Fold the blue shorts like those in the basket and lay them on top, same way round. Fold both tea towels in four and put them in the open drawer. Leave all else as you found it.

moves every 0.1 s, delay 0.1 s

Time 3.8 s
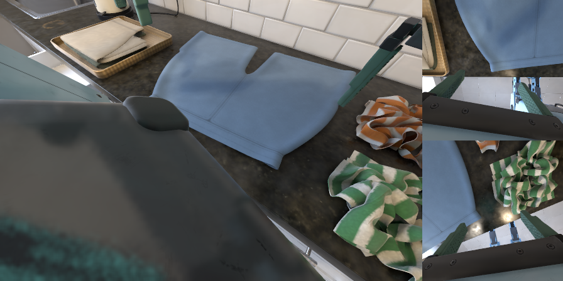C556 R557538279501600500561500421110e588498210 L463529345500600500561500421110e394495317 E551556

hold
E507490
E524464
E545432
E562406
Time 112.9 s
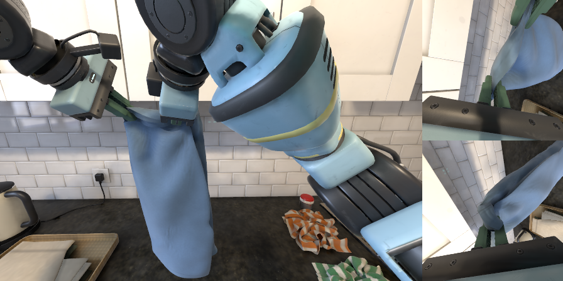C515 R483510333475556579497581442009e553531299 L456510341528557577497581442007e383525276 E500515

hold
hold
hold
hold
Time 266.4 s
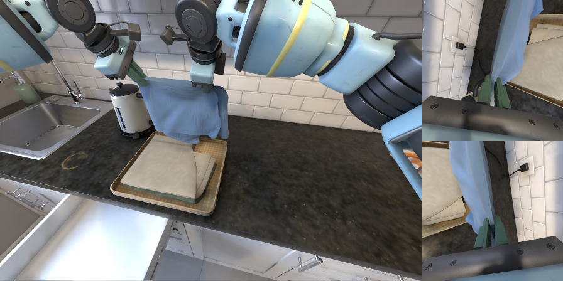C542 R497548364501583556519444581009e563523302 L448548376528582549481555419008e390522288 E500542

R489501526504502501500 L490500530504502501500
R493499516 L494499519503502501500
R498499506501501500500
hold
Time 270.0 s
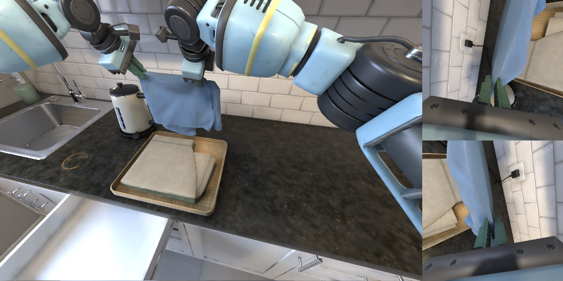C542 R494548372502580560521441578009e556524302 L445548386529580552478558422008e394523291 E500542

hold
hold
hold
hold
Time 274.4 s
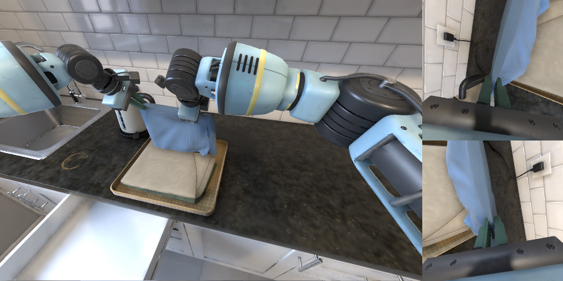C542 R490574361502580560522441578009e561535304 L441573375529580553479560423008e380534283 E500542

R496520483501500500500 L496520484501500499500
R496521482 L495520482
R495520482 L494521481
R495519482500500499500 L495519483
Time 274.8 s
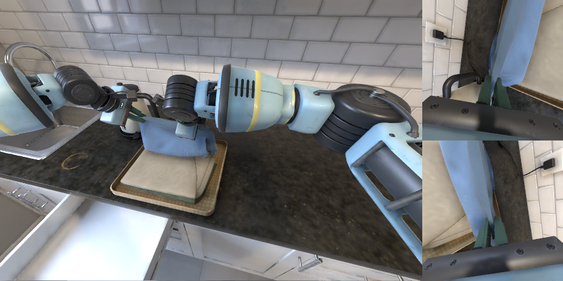C542 R487582354502580561522441577009e562540305 L439582367529579554479560423008e374538278 E500542

R497512488 L497512489
hold
R501500500
hold
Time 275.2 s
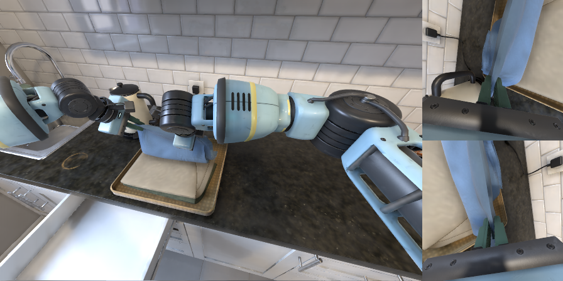C542 R487585351503580561521440577009e561541305 L438585364529579554479560423008e372539276 E500542

hold
L499500500501500500500
Le500495499
hold
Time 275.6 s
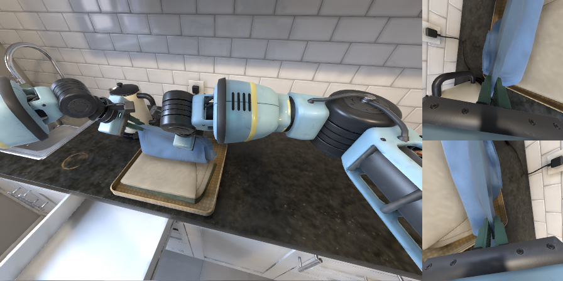C542 R487586351502580561521440577009e561541305 L438586364529579554479561423008e372538276 E500542

hold
L500500500
hold
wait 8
R497504489501500500500 L497504489
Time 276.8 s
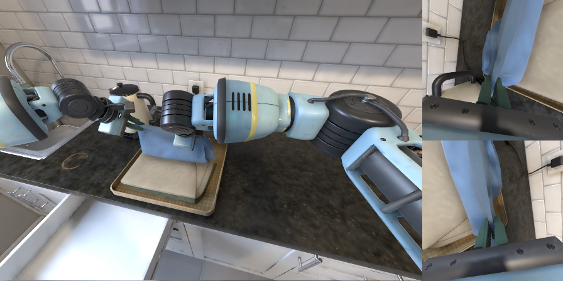C542 R487586351502580561521440577009e561541305 L438586364529579554479561423008e372538276 E500542

R494508478e496500500 L493508478
R492511473501500500500 L491510474501500500500
R493510475 L492510475
R495512478501501500500 L494512478
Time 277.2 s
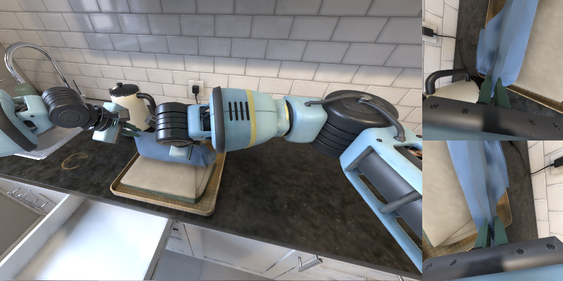C542 R484589342502579562521439577009e559543305 L435589356529578555479562424008e366540268 E500542

R495513480 L494513480
R495514480501500500500 L494515481501501500500
R495514481 L494515481
R495515482 L495515482
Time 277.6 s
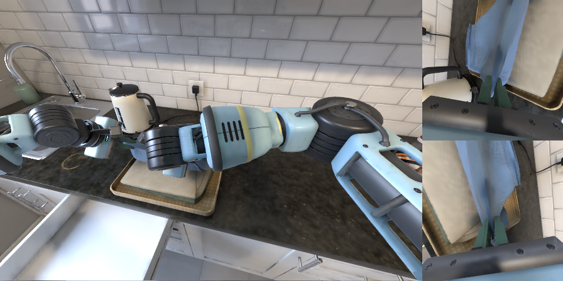C542 R481595333502578563522438575009e556546305 L433595347530577556479562425008e362544261 E500542

R496516484501500499500 L495516484
R497517486 L496516486501500500500
R497516487e492506499 L496516487
R497514488 L496514489501500500500
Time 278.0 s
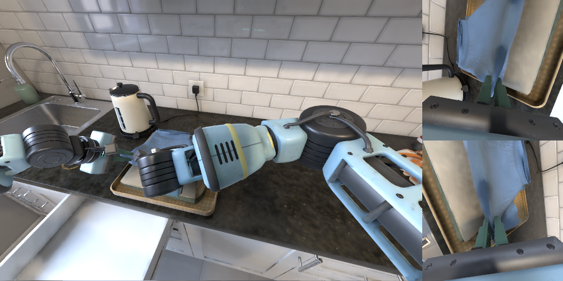C542 R479602327503577564521437575009e552550305 L431602340530577556479563425008e360547256 E500542

R497513489501500500500 L496514490
R497513490 L497513491501500499500
R498513491 L497512492
R498512493 L497512493
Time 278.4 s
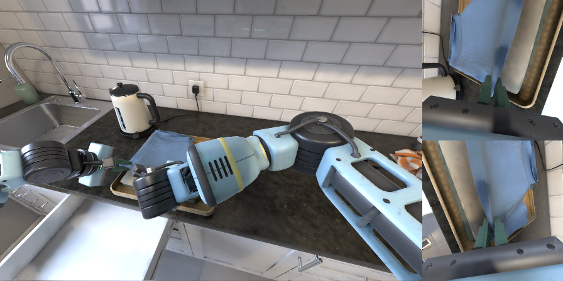C542 R478608322503576565521436574009e549553304 L429608336530576557479564426008e358549252 E500542

R499511494501500500500 L498511494
R499506497 L499506496501500500500
hold
R500500500 L499501500
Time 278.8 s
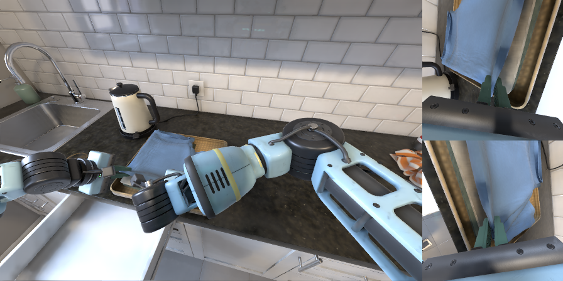C542 R477611320503576565521436574009e548555304 L429611333531575558479565427008e358550250 E500542

hold
hold
R500500500500500499510 L500500500499500500505
R500500499500500499511 L499500500499499500512
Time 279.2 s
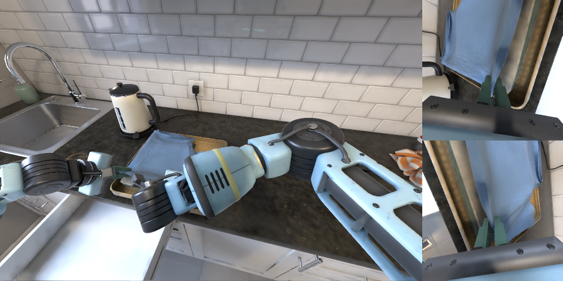C542 R477611320503576565521436574009e548555304 L428611333531576558479565427009e358550251 E500542

hold
R500499498500500500510 L500500499500500500510
R500499498 L500500498
R499499497 L499499497
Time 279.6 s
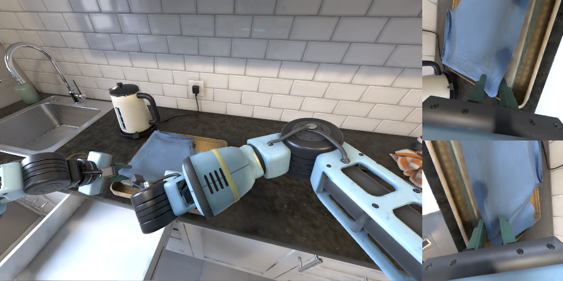C542 R477611319504576565520435574030e548555304 L428611333530576558480564426030e358550250 E500542

R498498494 L498498494
R497496491 L497496491
R496493487 L496493487
R495490484500500500503 L495490484500500500503
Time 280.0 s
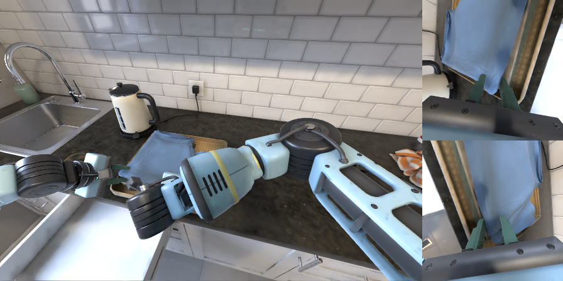C542 R476610317504576565520435574030e546555303 L427610330530576558480564426030e356550246 E500542

R496487484 L497487484
R498485487499500500500e494489499 L498485487
R501479490497500500500e498476500 L501479490497500501500
R503473492495500501500e504470501 L504474491494500502500
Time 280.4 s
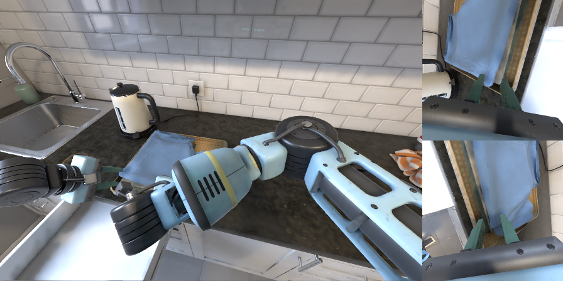C542 R475604310503576564520436574033e544549303 L426604324530576557480564426033e355549240 E500542

R506470493493500502500e509466501 L506470492493500502500
R508470493493500502500e512470501 L506470493493500502500
R509475494494500501500e513481501 L506473495494499501500
R511481494495499500500e515489501 L505478497495498500500
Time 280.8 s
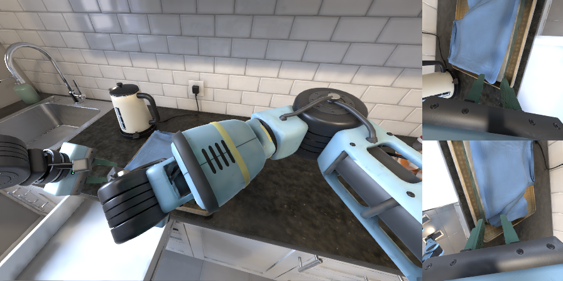C542 R477591307501582557522444580033e548537303 L428591320528582549478555420033e355545242 E500542

R513485496495498500500e517485500 L505481498496498500500
R516486497495498500500e520479499 L505481498496498501500
R518486497495498500500e522483499 L505482498495498501500
R520486498496498500500 L505482498495498500500
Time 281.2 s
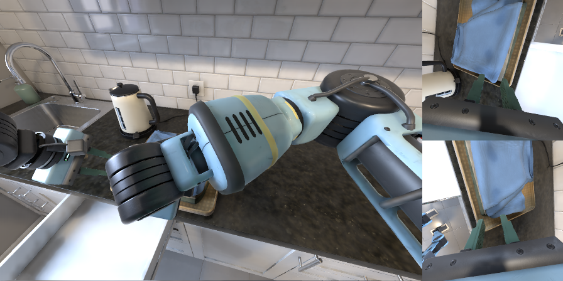C542 R484584305499586551520450584033e557530303 L430583319526586545480550415033e357542247 E500542

R522488499496498500500 L506483498496498500500
R524488500495498500500 L505484499496498500500
R527488501495498500500 L505484499495498500500e505488511
R529489501496498500500 L505485499495498500500e506487511
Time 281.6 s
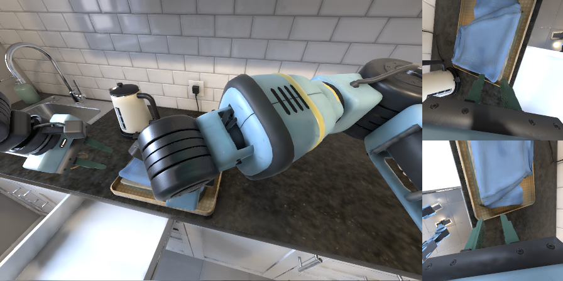C542 R494579304497589545517456588033e570529303 L432575318524589540483544412033e359538252 E500542

R531491502496498500500 L506486500496498500500
R532491503495498500500 L506488500496498500500
R534492504495498500500 L505488501495497500500
R537493504496498500500 L505489502495498501500
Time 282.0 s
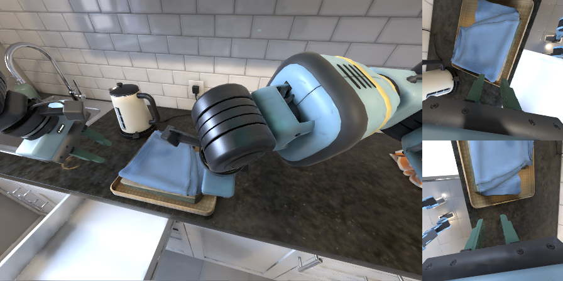C542 R507575305496592539514462591033e587529300 L435569318523591534486538408033e361534256 E500542

R539494505496498500500 L505491503496498501500
R541495506495498500500 L505492503496498500500
R543496507495498500500e545505477 L505493503496498500500
R545497508496498500500 L505495504495498500500
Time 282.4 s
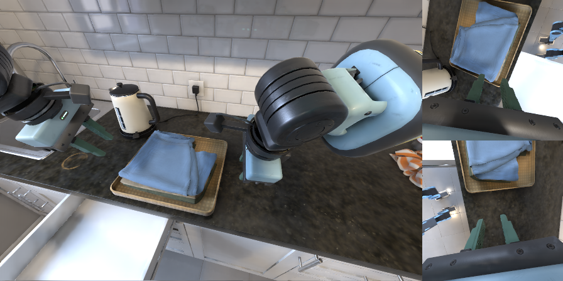C542 R525572307494594532511468594033e607532291 L437565319522593529489531406033e364531261 E500542

R547497509496498500500 L505497505495498500500
R546498508496498500500 L504498506496498500500
R529500505497499499500 L502499504
R509500502
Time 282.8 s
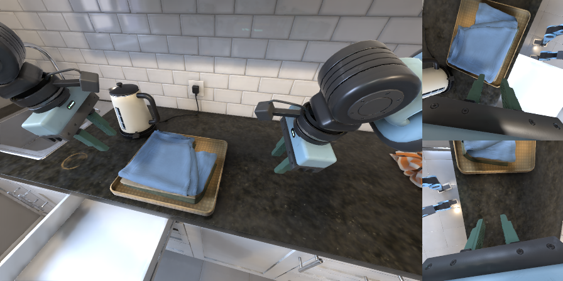C542 R544571310493596527509474596033e622536279 L439563321521595523491525404033e366529265 E500542

hold
L499501500
R500500500
hold
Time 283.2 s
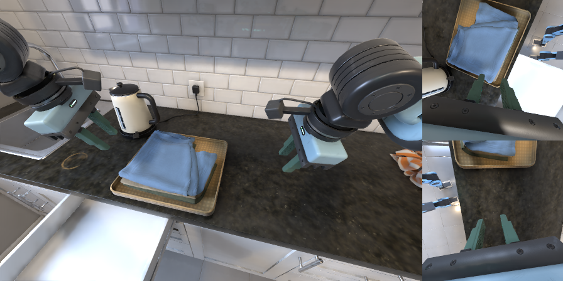C542 R545571310494596526508475596033e622536280 L439564321521595523491525404033e367529265 E500542

B500499500
B500497499
B499495499
B499493498
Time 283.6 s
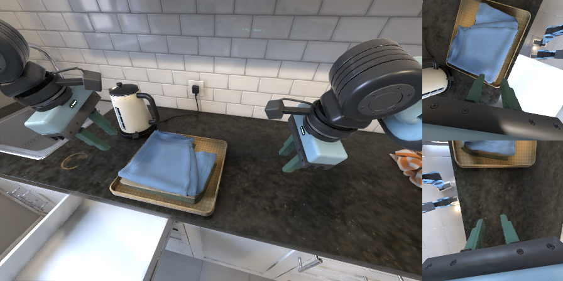C542 R545571310494596526508475596033e622536280 L439564321521595523491525404033e367529265 E500542

B499490497
B499487496
B499485496
B498482495
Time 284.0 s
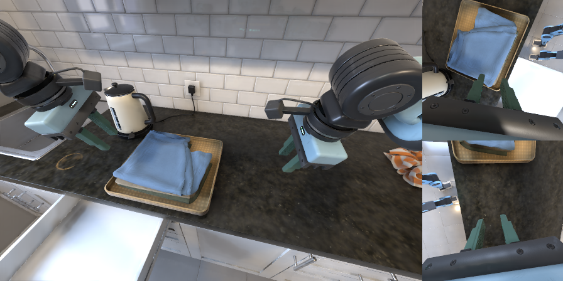C542 R545571310494596526508474596033e623536279 L439564321521595523491525404033e368529265 E500542

B498480495
B498478494
B497476493
B497474493
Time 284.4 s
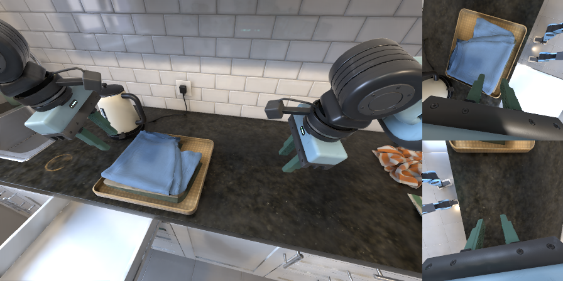C542 R545571310494596526508474596033e623536279 L439564321521595523491525404033e368529265 E500542

B497472493
B497470492
B497469491
B497467491
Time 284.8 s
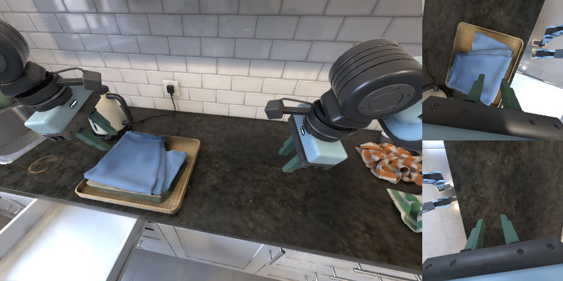C542 R545571310494596526508474596033e624536279 L439564321521595523491525404033e369529265 E500542

B496465490
B496464490
B496464490
B496463490
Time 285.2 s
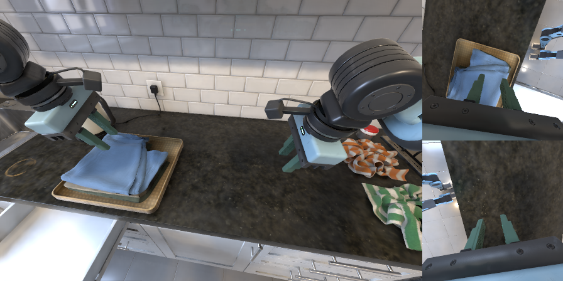C542 R545571310494596526508474596033e624536279 L439564321521595523491525404033e369529265 E500542

B496462489
B496461489
B496460489
B496460489
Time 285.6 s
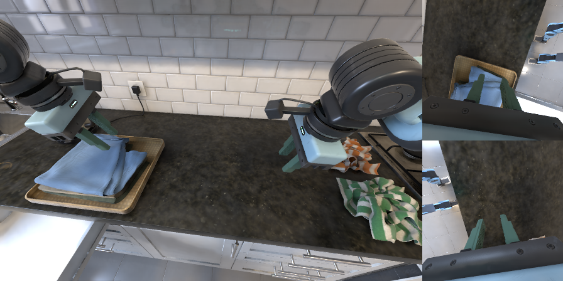C542 R545571310494596526508475596033e624536279 L439564321521595523491525404033e369529265 E500542

B496460489
B496460489
B495461489
B495461489
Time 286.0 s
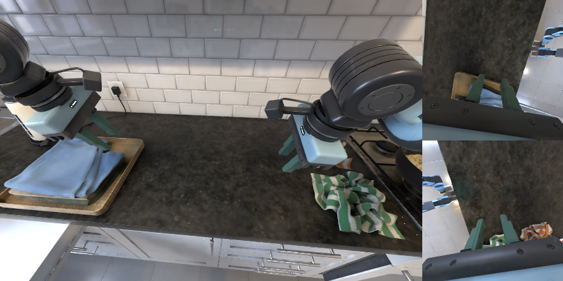C542 R545571310494596526508475596033e624536279 L439564321521595523491525404033e369529265 E500542

B496461490
B496462490
B496463490
B496464490
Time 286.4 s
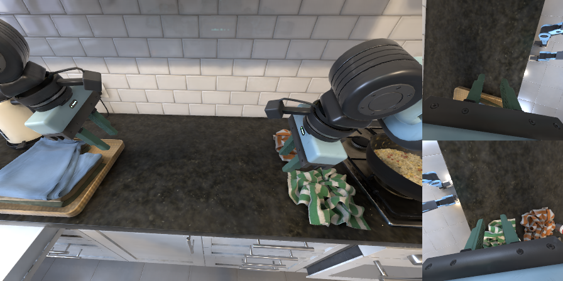C542 R545571310494596526508475596033e624536279 L439564321521595523491525404033e369529265 E500542

B497465490
B497467491
B497468491
B497470492
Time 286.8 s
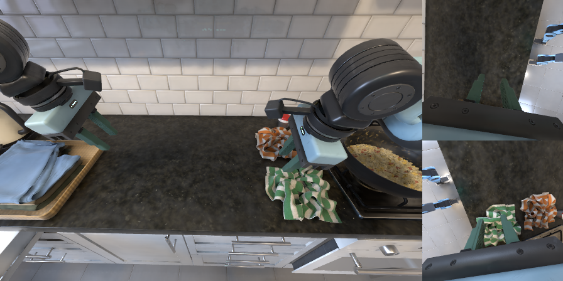C542 R545571310494596526508475596033e623536279 L439564321521595523491525404033e368529265 E500542

B497472492
B497473493
B497475493
B497477494
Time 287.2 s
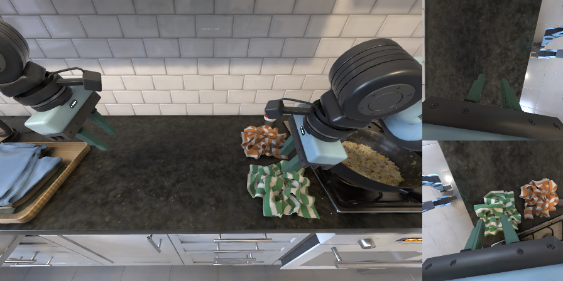C542 R545571310494596526508474596033e623536279 L439564321521595523491525404033e368529265 E500542

B498480494
B499482495
B499484495
B498487496
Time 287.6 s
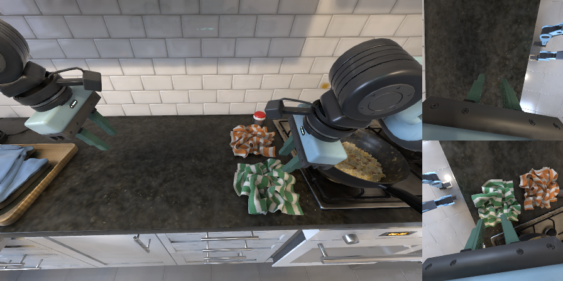C542 R545571310494596526508474596033e622536280 L439564321521595523491525404033e367529265 E500542

B499490497
B499492498
B499494499
hold
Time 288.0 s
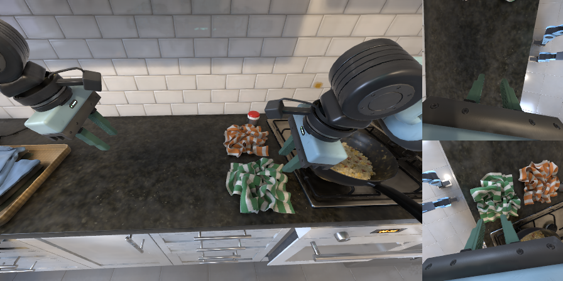C542 R545571310494596526508474596033e622536280 L439564321521595523491525404033e367529265 E500542

hold
hold
L517510507499500500500
L536519514497499500500
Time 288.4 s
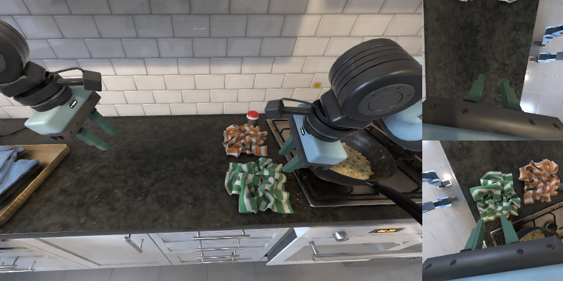C542 R545571310494596526508474596033e622536280 L440564322521595523492525404033e368528267 E500542

L544524517496499501500
L543523516497499501500e530497535
L541523515497499500500e531497532
L541522515497499499500
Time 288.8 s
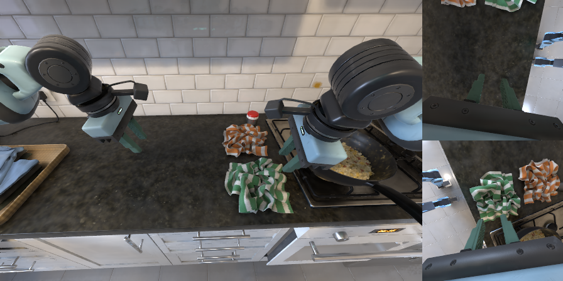C542 R545571310494596526508475596033e621536280 L458574328519596518493520402033e382527283 E500542

L541523516497499500500
L542522517498499500500
L542523516497499500500
L541523515497498500500e541507523
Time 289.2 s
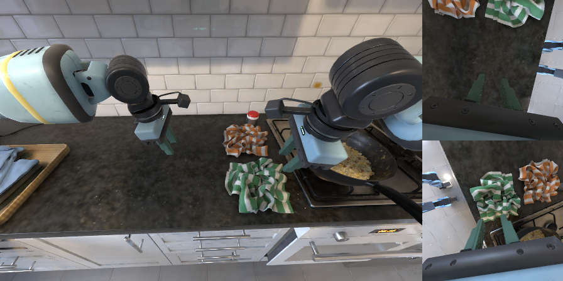C542 R545571310494596526508474596033e622536280 L477584335519597514494515401033e399530296 E500542

L541522516498498500500e542507520
L542522516498499500500e544511519
L541524516497499500500e545515517
L541522516497499500500e546515513
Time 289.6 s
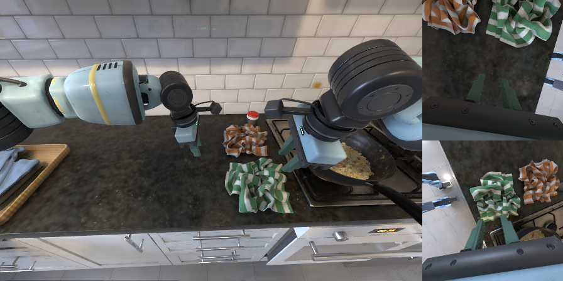C542 R545571310494596526508475596033e622536280 L495594342518598509496510401033e418535304 E500542

L542521516498499500500e548515510
L542523516497499500500e551519507
L542523516497499500500e553520503
L539519515498499500500
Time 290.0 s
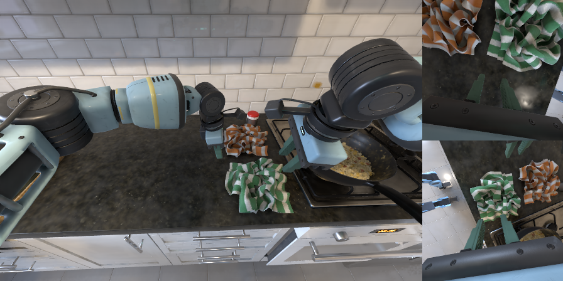C542 R545571310494596526508475596033e622536280 L513604349518598504498505400033e441543307 E500542

L524513509
hold
hold
hold
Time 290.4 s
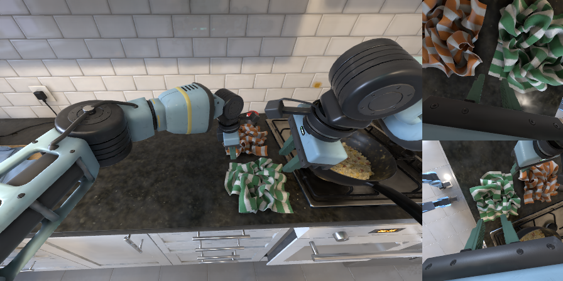C542 R545571310494596526508474596033e621536280 L522608352517598503498504400033e449546306 E500542

hold
hold
L500500501
hold
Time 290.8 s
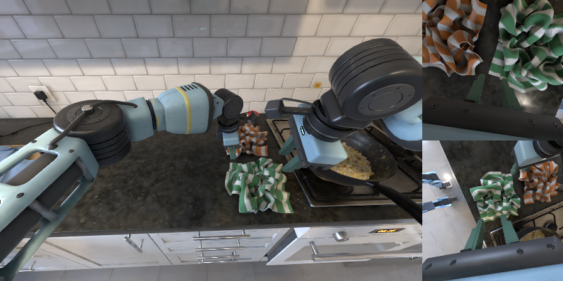C542 R545571310494596526508475596033e621536280 L521608352517598504498504400033e449546306 E500542

hold
hold
L502509500499500500500
L503518500498500501497
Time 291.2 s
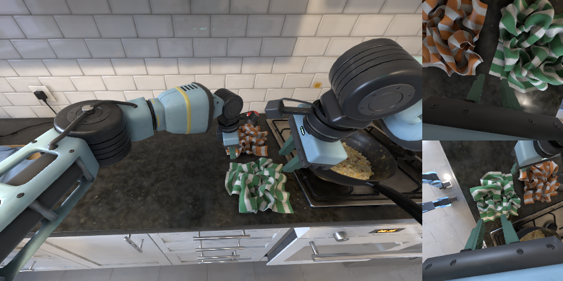C542 R545571310494596526508474596033e622536280 L522610352517598503498503400033e450547306 E500542

L504520500498500502500
L504518500499500502500
L502516500499500501500
L501514499498500501500
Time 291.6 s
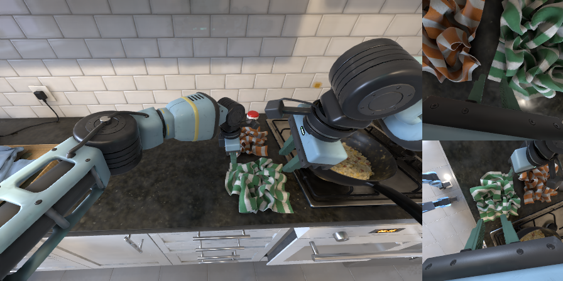C542 R545571310494596526508475596033e622536280 L523618352515599500498501400030e454552305 E500542

L500512500
L501512500
L500510501
L500508500
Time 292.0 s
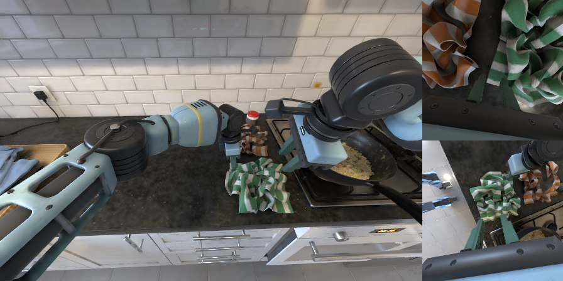C542 R545571310494596526508475596033e622536280 L523623352514599499498499400030e457555304 E500542

L500508500
L500507500
hold
hold
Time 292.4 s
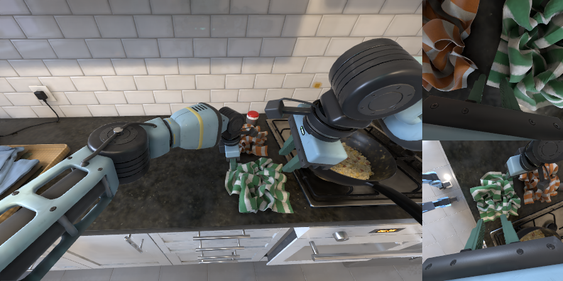C542 R545571310494596526508474596033e622536280 L523625352514599499499499400030e457557304 E500542

hold
hold
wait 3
L500504500501500500496
L500504499501500500492
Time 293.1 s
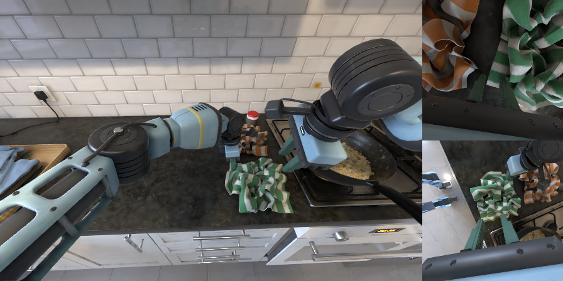C542 R545571310494596526508475596033e622536280 L523625352514599499499499400030e457557304 E500542

L499504499
L499505499500500500495
hold
L499505499501500501497
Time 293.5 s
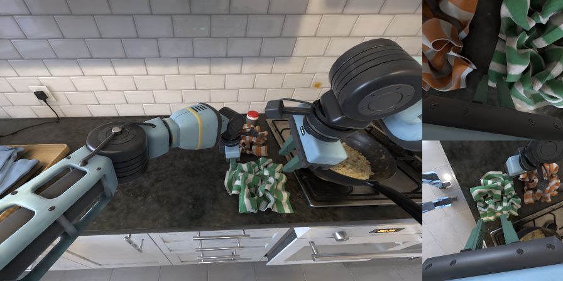C542 R545571310494596526508474596033e622536280 L523625351515599499498499400017e456557304 E500542

hold
L500506499500500500496
Le499499500
L499506499500500500497
